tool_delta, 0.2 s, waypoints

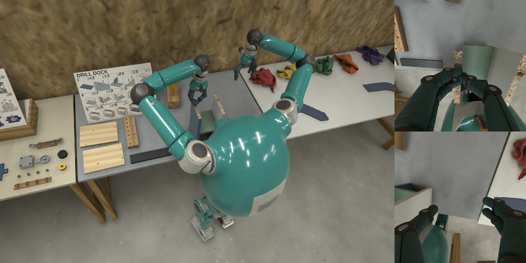R 316 922 1059, 0 100 0, 85 0 52, 84, tips 0 -51 146, 12 49 147, -12 50 147. L 59 951 874, -4 100 -5, 96 5 28, 0, tips 0 5 145, 12 -4 146, -12 -4 146. Base. Camera 1235, 5 81 58, 100 -7 0

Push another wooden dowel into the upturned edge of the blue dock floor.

R500500500500500500501t500500500i500500500m500500500 L500500500t500498499i500501499m500501500
